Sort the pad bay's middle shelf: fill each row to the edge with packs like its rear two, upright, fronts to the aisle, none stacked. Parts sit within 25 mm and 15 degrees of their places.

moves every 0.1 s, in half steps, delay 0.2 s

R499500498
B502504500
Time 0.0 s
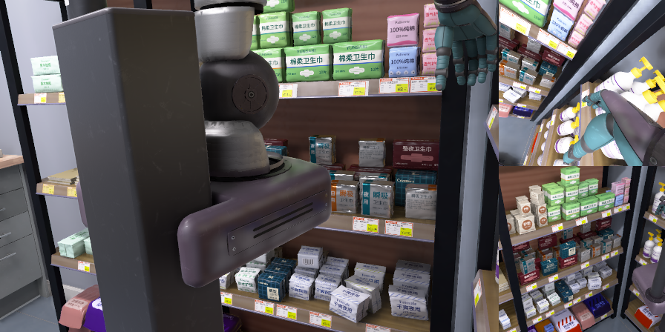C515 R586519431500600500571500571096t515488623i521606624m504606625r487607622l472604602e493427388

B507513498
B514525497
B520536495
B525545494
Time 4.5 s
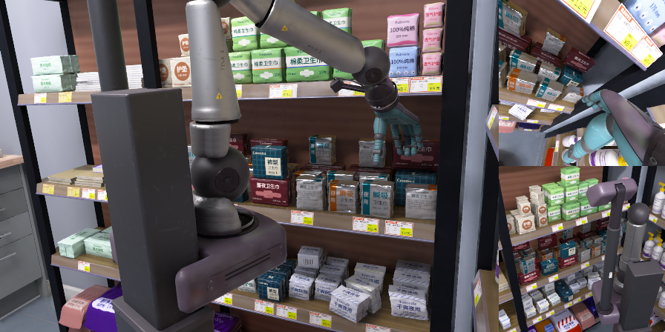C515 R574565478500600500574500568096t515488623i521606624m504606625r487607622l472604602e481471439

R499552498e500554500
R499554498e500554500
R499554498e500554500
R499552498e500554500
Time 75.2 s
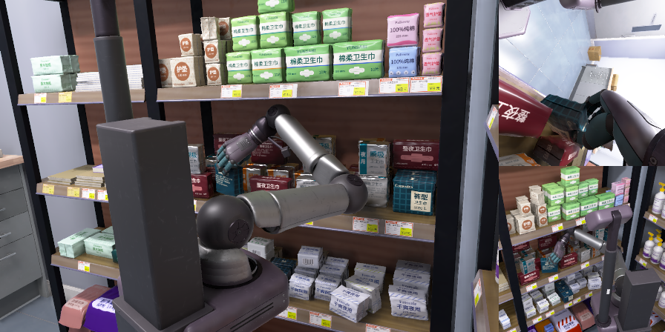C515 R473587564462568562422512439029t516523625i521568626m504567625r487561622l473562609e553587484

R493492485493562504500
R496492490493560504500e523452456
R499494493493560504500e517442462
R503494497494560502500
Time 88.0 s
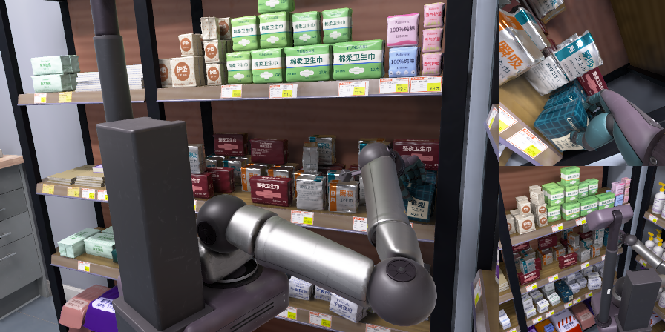C515 R596594504552582523531457585031t516521625i521567625m504567625r487563622l472563609e548592385

Rt499490499i500515500m500515500r500518499l500516501
Rt499490500i500513500m500512500r501515499l501513499
Rt499494500i500506500l501509499
Rt500498500r500504500
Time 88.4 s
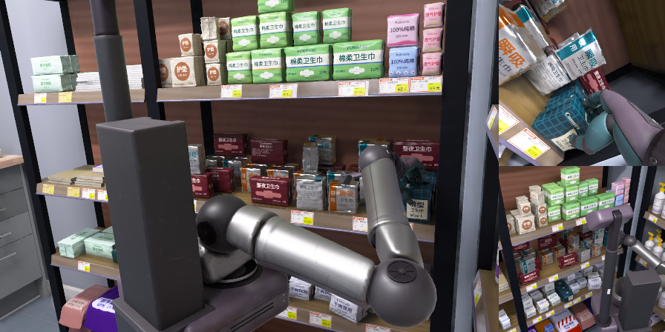C515 R596594504553582523531457585055t515512624i521582626m504582625r487581622l472580610e548593386

Rr500501500
hold
hold
hold
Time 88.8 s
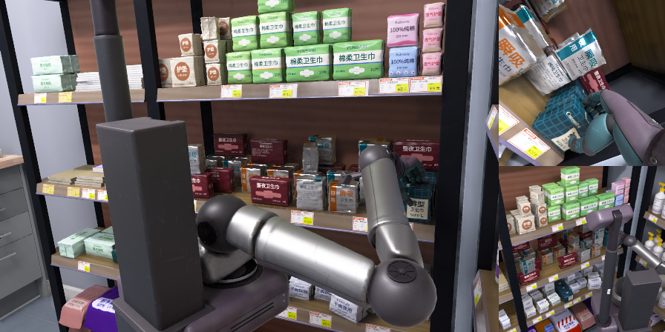C515 R596594504553582523531457585059t515510624i521584626m504584625r488584622l472586609e548593386

hold
R496498501
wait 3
R497488500
R497478500t500494500i500506500m500506500r500506500l500506499
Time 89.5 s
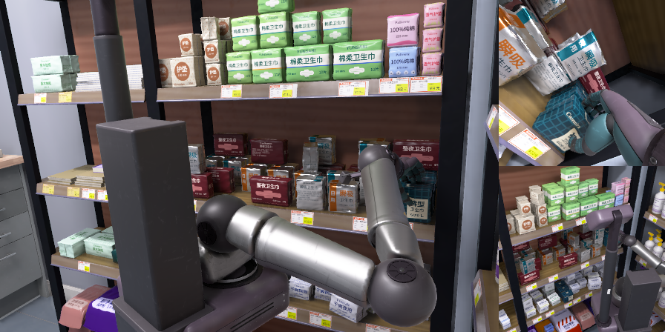C515 R596594504553582523531457585059t515510624i521584626m504584625r488584622l472586609e548593386

R496468501501500502500t500493500i500508500m500507500r500507500l500507498e507486508
R491466502501498502500
R478468506500494506500m500503500r500503500
R463472509498490510500
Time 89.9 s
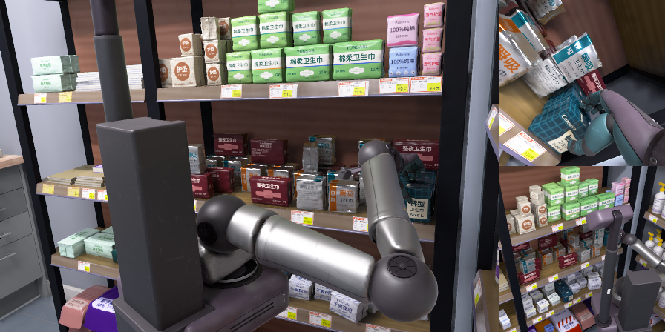C515 R595590505552582523531456584071t515504624i521591626m504590625r488590622l473591609e549590386

R439472515495488515500t500499500
R420472524493486519500e514456517
R401472535492490518500e522446534
R389474546490498516500e529434549
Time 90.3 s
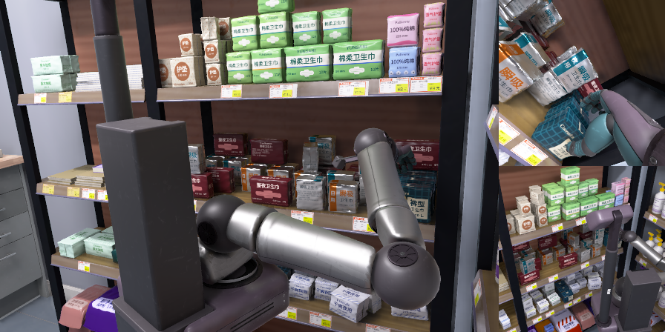C515 R587586507544586524529461587074t515502624i521591626m504591625r488591622l473589609e550584388

R385480554494506511500e533432559
R387488556497510505500e530428572
R400496552502510499500e526442567
R416502546505510493500e522452565
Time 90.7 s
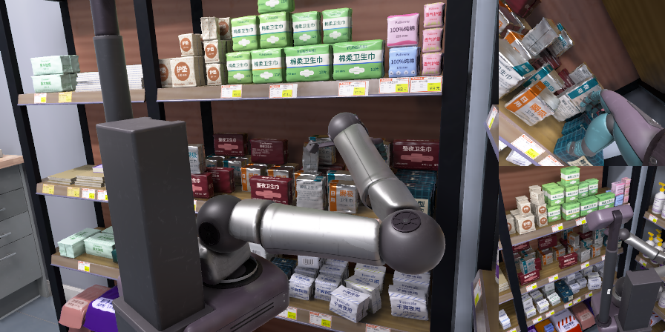C515 R568583516538590521533466588074t515502624i521591626m504591625r488592622l473589609e555573397

R438506535505508493500e517468554
R456506525506506495500
R474504512
hold
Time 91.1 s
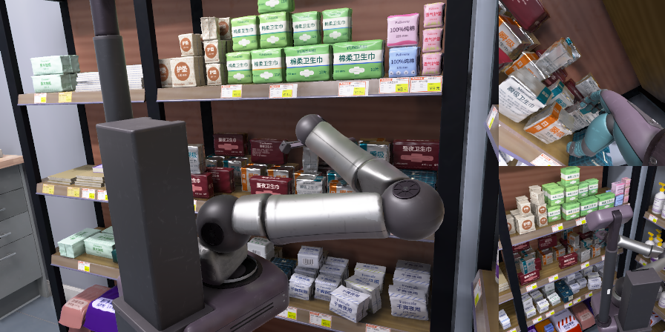C515 R557583523542589521536463586074t515502624i521591626m504591625r488592622l473589609e559567406

hold
hold
R498504507500496500500
R497512515500494500500
R500524521499492498500
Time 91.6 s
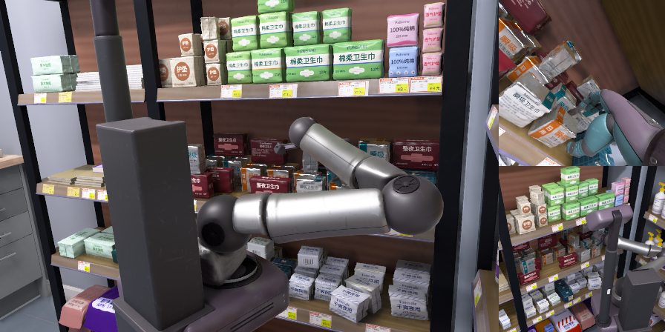C515 R555584524542588522536462585074t515502624i521591626m504591625r488592622l473589609e559567408

R500534521499492498500
R500542516
R499546508
R497544503500498500500e504530502
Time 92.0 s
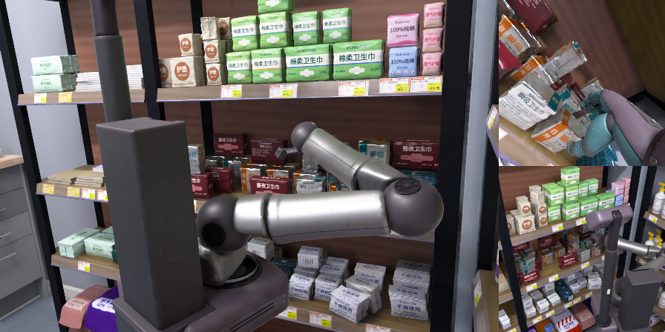C515 R556589527541588523532463587074t515502624i521591626m504591625r488592622l473589609e560569410

R497540500t500505500i500496500m500495500r500495500l499498500e503528500
R499534498e501524502
R499530498t500505500i500496500m500495500r500495500e502520499
Rt500501500i499500500m500499500e502516499
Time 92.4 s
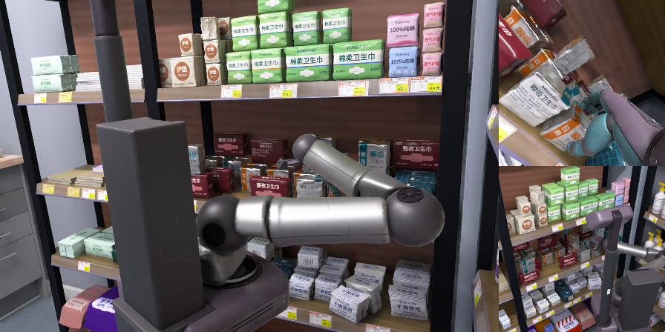C515 R555596528541588523531463587068t515505624i521588626m504588625r488588622l473585610e561574410

Rt500506500i500498500m500499500
Rt500501500i500498500
Rt500504500i500498500m500499500r500495500l499499499
Rt500504500i500496500m500495500l499502499
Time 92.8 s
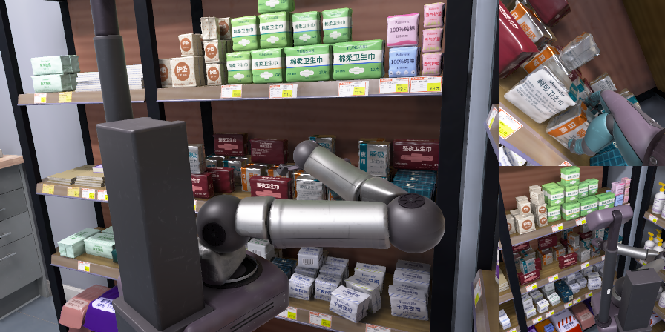C515 R555599528541588523531463587061t515510624i521586626m504586625r488586622l473584611e561576409

Rt500512500i500489500m500488500r500488500l499496498
Ri500489500m500488500r500490500
Rt499500500i500497500m500499500r500496500l500496498
Rt500505499i500498499m500499499r500496500l500495499
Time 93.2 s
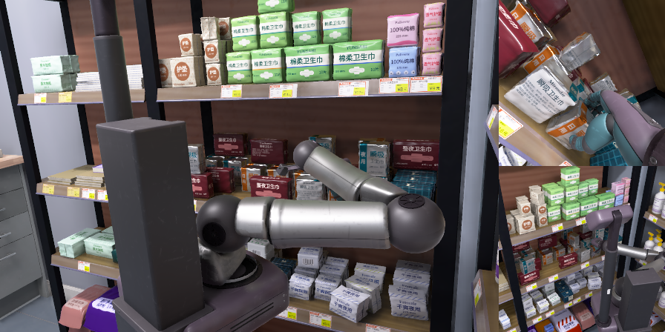C515 R555599528541588523531463587044t515517625i521578626m504576625r488576622l473579610e561576409

Rt500510498i500496499m500498499r500496500l500495500
Rt501514498i500493499m500495499
Rl500498500
R499492498t500510499i500495500m500497500r500497500l500498500
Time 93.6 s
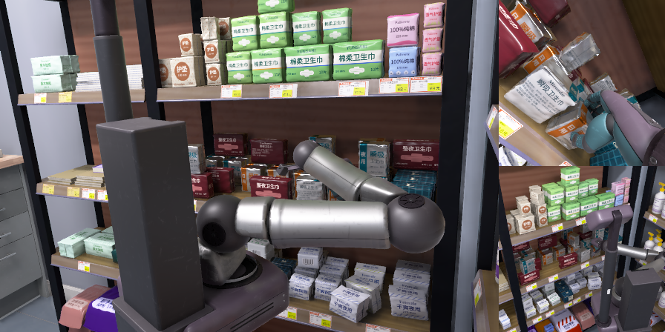C515 R555599528541588523531463587038t516521624i521575625m504575625r488573622l472574609e561576409

R499482498i500495500m500497500r500496500l500498500
R499470498t500509498m500497500l500498500
R497462500t500510498i500494499m500496500r500495499l500497500
R497462500t500509498
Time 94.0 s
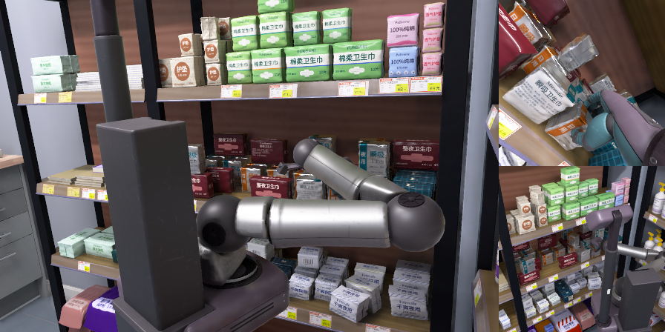C515 R555596528541588523531463587034t516524624i521573625m504573625r487572622l472572609e561574409

R497468500t499506499i500496499r500496499l500498500
R499480498t499504500i500498500r500496500l500498500
Rt499503500m500499500
R499496498t499503500i500499500
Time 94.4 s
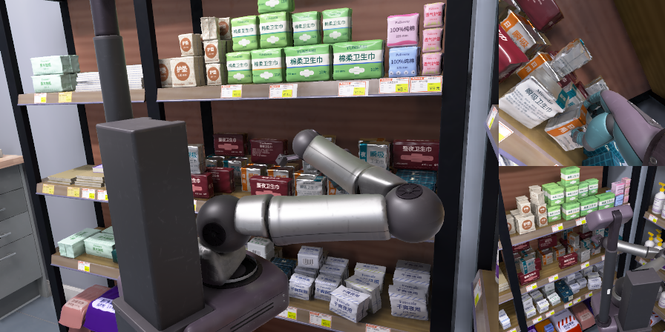C515 R555591528541588523531463587033t516523624i521572625m504571625r487569622l472569609e561570410

hold
Rt499504499
hold
Rt499504499
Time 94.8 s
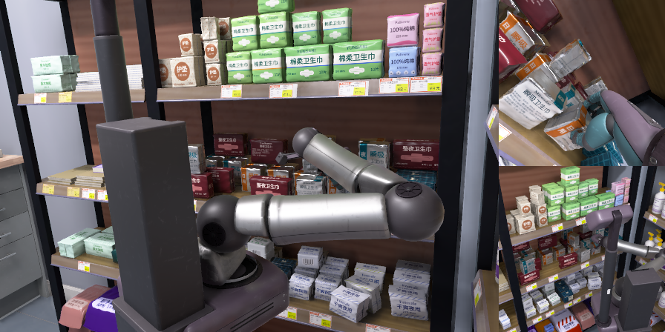C515 R555591528541588523531463587036t516521625i521572625m504571625r487568622l472568609e561570410

R496496493i500499500
R496492483497502500500
R490488467495504497500
R480486449492506497500e486478472
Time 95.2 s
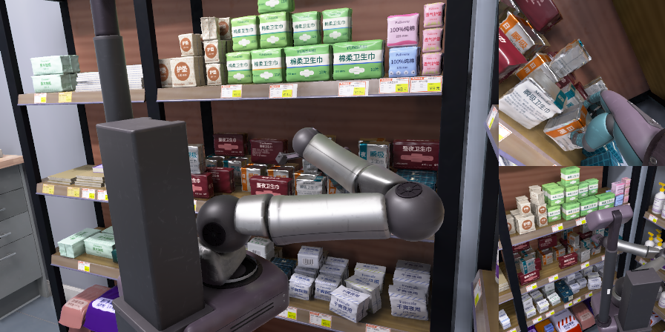C515 R555590527541588523532463587037t516520625i521573625m504571625r487568622l472568609e560570409

R467484444490506498500e485472473
R454486447490504498500e487472482
R440490464492504499500
R425492483493502501500t499504500
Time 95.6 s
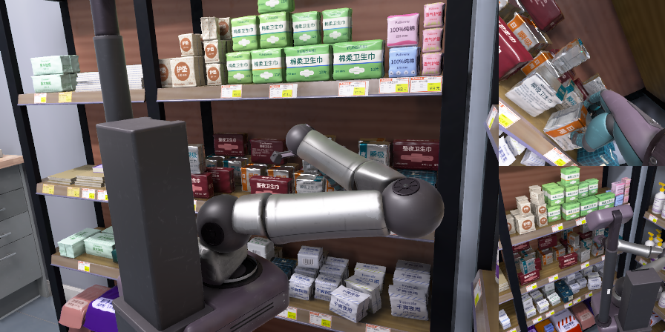C515 R551588518543589517534467588037t516520625i521573626m504571625r487568622l472568609e558566405

R408494503494500502500
R393496523495498504500
R384496537498498504500t499505499e508432623
R380498545500498506500
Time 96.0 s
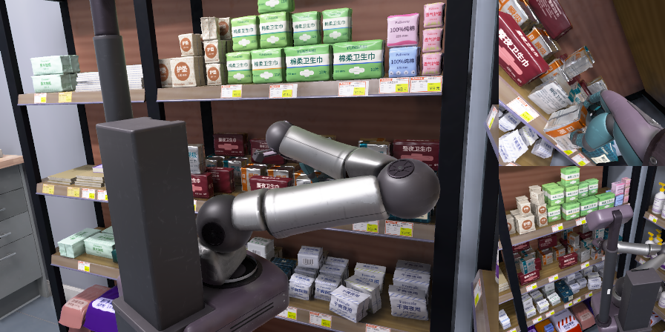C515 R537587518542590514534470589038t516519625i521573626m504571625r487568622l472568609e558557413

R379500549502496506500
R380500551502496506500
R380500551502496506500e465438644
R380500551502496506500e455444644
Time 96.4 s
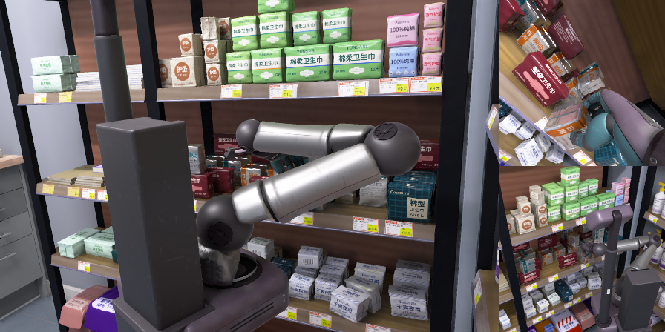C515 R517587527539591515534471590037t516520625i521573626m504571625r487568622l472568609e558545436

R380500551504496507500e444452641
R381502552505496506500e434456634
R384502555507496505500e424462626
R385504560e416470623
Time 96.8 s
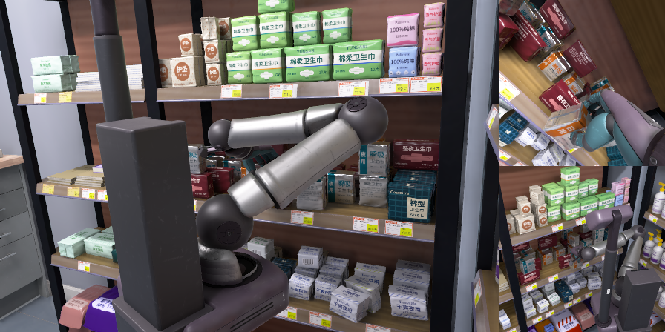C515 R497588536536592517533470590037t516520625i521573626m504571625r487568622l472568609e549535461

R395504562507498502500e415478613
R409506566508500501500e419486599
R433506566509500498500e432496580
R458508568509502495500e446502563
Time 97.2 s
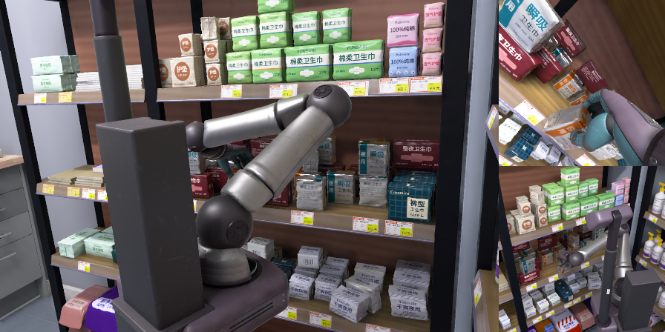C515 R479589547534592521532468589037t516520625i521573626m504571625r487568622l472568609e535531480

R486508570510504494500e461508547
R511510577511506491500e475512538
R530512577511506491500
R537512571509506489500
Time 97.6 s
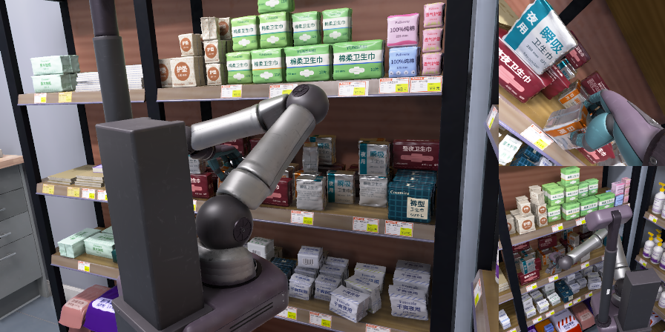C515 R475591560538589525533462586037t516520625i521573626m504571625r487568622l472568609e528532490

R537512558509506492500
R534512545508506493500
R527516535506504495500
R519520526e502518514
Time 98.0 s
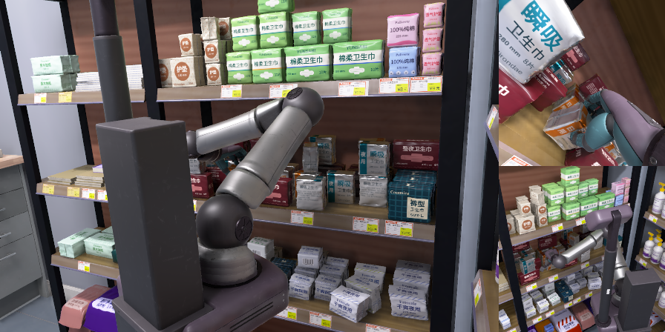C515 R481593571544586527534456583037t516520625i521573626m504571625r487568622l472568609e526534493

R512520516e502520514
R506520510
R504514505t499503500i499500500m500501500r500499499l500501500
R501508502t499497500i500505500m500506500r500507500l500508501
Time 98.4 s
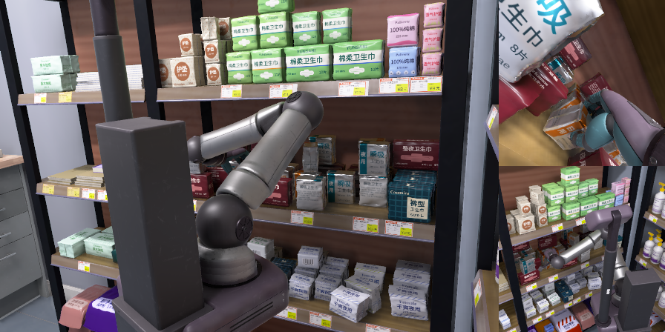C515 R484596575545585528534455582037t516520625i521573626m504571625r487568622l472568609e527536495

Rt499491500i500511500m500512500r500515500l500517501
Rt499489499i500512500m500513500r501515500l500518500
Rt500490499r501513499
Rt500495500i500504500r500506499
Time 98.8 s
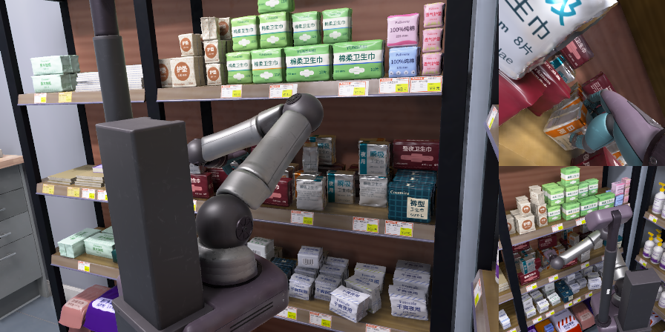C515 R484598576545585528534455582055t515512625i521582626m504582626r487581622l472584610e527537496

Rr500502499
hold
hold
hold
hold
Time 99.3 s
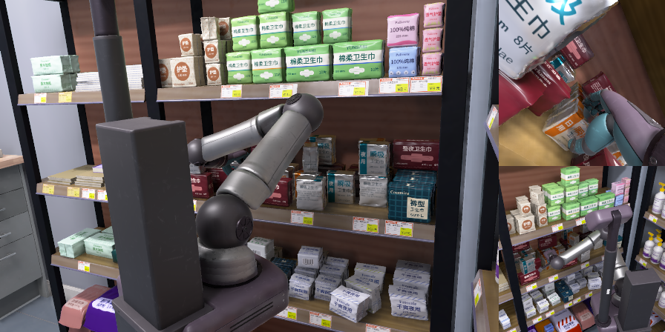C515 R484598576545585528534455582063t515507625i521586626m504586625r488587621l472588610e527537496

hold
R502498496
R503498495
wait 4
R500488497
R500478497t500497500i500503500m500503500r500503500l501503499
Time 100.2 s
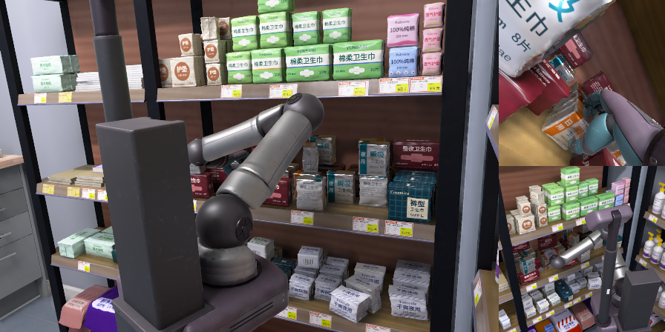C515 R484598576545585528534455582063t515507625i521586626m504586625r488587621l472588610e527537495

R500468497
R499464493
R501468480500498503500l500501500
R505476464501496507500e525490468
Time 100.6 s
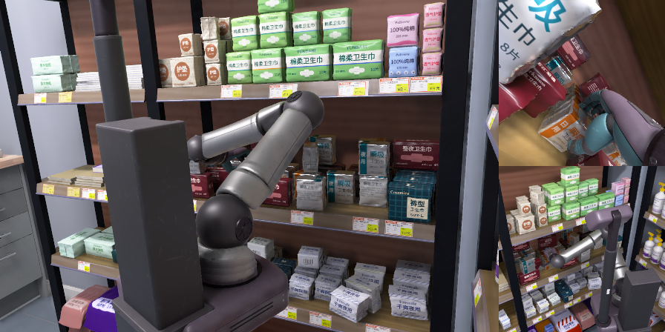C515 R484594575545585528534455582069t515505625i521588626m504588625r488589621l473591609e527535494

R511484443502496514500e543494452
R517486427503494519500e556496436
R527486424503494521500e562496422
R537484426503496521500e569500411
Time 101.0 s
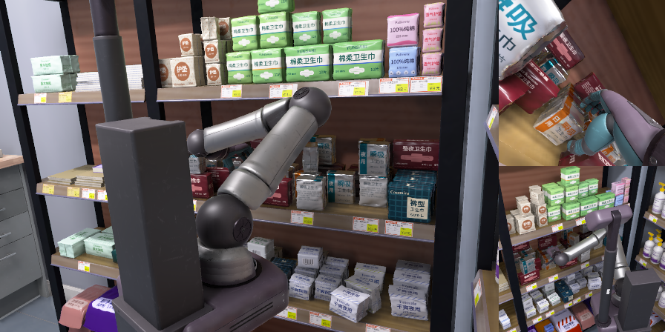C515 R486590568539587530535456583069t515504625i521589626m504588625r488589621l473590609e533533486

R557480432503496521500e576512395
R571476439503498521500e581522383
R576474445503500519500e575530382
R570476453503500519500e560532392
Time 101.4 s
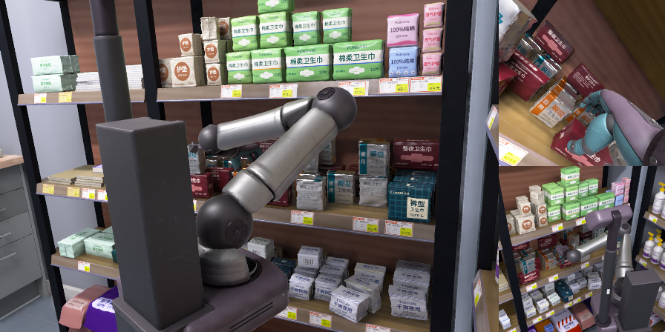C515 R493588556527591532538459583069t515504625i521589626m504588625r488589621l473590609e545534469

R555482463502502514500e543528415
R540486473501502510500
R522492483
hold
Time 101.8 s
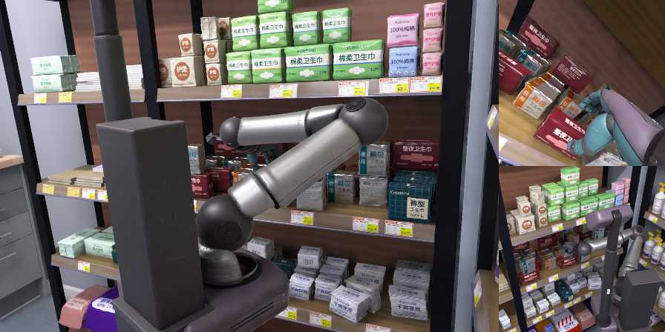C515 R503584550519592533542462582069t515504625i521589626m504588625r488589621l473590609e553539453

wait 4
R499500498
hold
hold
R499500498
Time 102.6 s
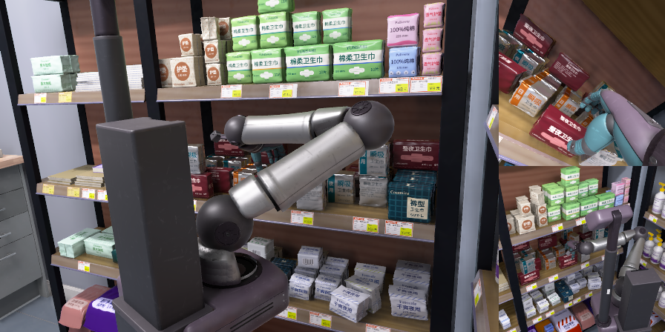C515 R504584549518593533543462582069t515504625i521589626m504588625r488589621l473590609e554540451

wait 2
R504506507
R507516515
R509532519
R509542516t500503500i500496500m500495500r500494500l500496500
R505548509501498502500l500496500
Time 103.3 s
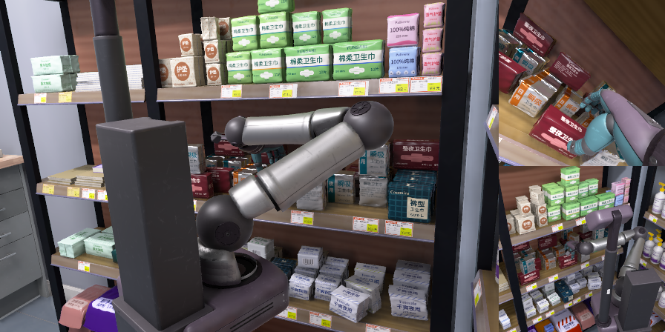C515 R505586551518593533543462582069t515504625i521589626m504588625r488589621l473590609e554540453

R500548503l500497500e510526515
R499544498t500503500i500497500l499501499e509524513
R499536498e506518513
R500524497l499503498e502512509
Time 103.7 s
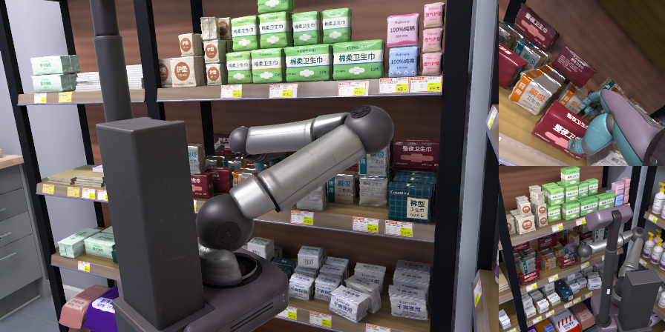C515 R506594553517593533542462582062t515507625i521585626m504584625r488584621l474583611e555544455

Rm500499500l499508498
Rt500505500i500497500m500497500
Rt500508500i500494500m500494500r500494500l499496499
Rt500510500i500489500m500488500r500488500l500491500
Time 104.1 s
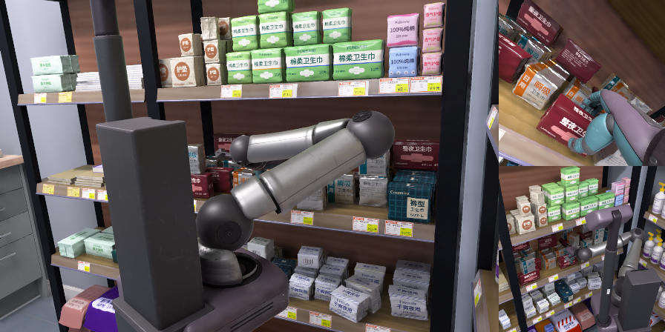C515 R506598553517593534543462582059t515509625i521583626m504583626r488584621l473586610e556545456

Rt500511500i500489500m500489500r500488500l500490500
Rt500503499i500498499m500499499r500493500l500492499
Rt500509498i500496499m500499499r500494500l500491499
Rt501514497i500493498m500497499r500495500l500492500
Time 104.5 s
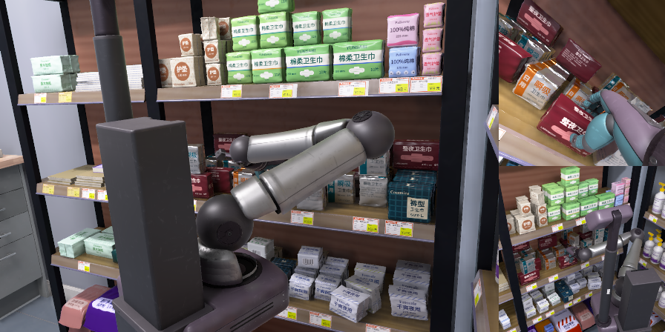C515 R506598553517593534543462582039t515518625i521573626m504572626r488573621l473578610e556545456

R499496498i500492499r500495500
R499486498
R499476498i500495500m500498500r500497500l500498500
R500468497t500508499m500498500r500497500l500498500
